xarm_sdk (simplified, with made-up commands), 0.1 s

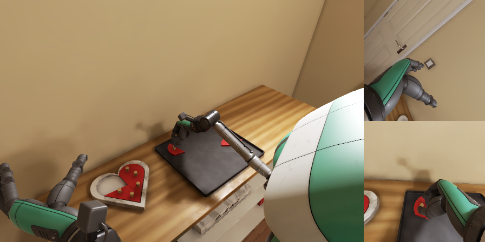R 496 -495 63, 34 29 -89, 64 -76 0, 14, tips 15 27 125, 15 68 125, 7 43 74, -10 40 66, -22 39 59. L 518 43 439, 61 -79 3, -79 -61 -4, 96, tips 15 12 123, 21 -106 124, 4 -106 125, -13 -107 122, -28 -104 102. Base. Camera 211 227 748, 27 -76 -60, -94 -35 3
right.set_servo_cartesian([496.1, -495.0, 62.8, -180.0, -26.7, 40.1])
right.set_gripper_position(123)
right.move_thumb(15.1, 26.5, 124.8)
right.move_index(15.1, 67.6, 125.1)
right.move_middle(6.6, 43.2, 73.6)
right.move_ring(-10.2, 40.1, 66.0)
right.move_little(-21.8, 39.0, 59.5)
left.set_servo_cartesian([518.3, 43.1, 439.1, -53.5, -87.0, -178.9])
left.set_gripper_position(850)
left.move_thumb(15.1, 12.0, 123.1)
left.move_index(21.1, -105.6, 124.2)
left.move_middle(4.0, -106.2, 125.3)
left.move_ring(-12.6, -106.9, 121.5)
left.move_little(-28.1, -104.4, 102.2)
base.move(0.0, 0.0, 0.0)

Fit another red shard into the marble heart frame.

right.set_servo_cartesian([496.2, -495.0, 54.4, -180.0, -26.7, 40.2])
right.set_gripper_position(126)
right.move_thumb(14.4, 26.3, 124.8)
right.move_index(15.0, 67.4, 125.0)
right.move_middle(6.6, 43.4, 73.5)
right.move_ring(-10.3, 40.0, 65.4)
right.move_little(-21.5, 38.9, 59.4)
left.set_servo_cartesian([518.3, 43.3, 439.1, -53.5, -87.0, -178.9])
base.move(0.0, 0.1, 0.0)
